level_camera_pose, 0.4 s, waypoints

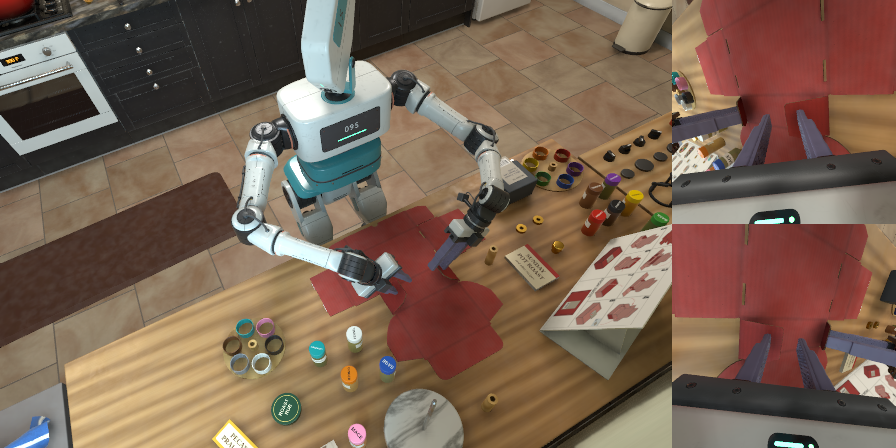R 106 1101 607, 50 83 26, 74 -56 37, 44. L 225 1102 667, -50 83 -26, 74 56 37, 44. Base. Camera 1166, -6 80 60, 100 7 0
R527775402550583526574444537044 L556775417450583474574556537044 B500500500

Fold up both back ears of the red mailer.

R530782404551582526573443537044 L553782415449582474573557537044
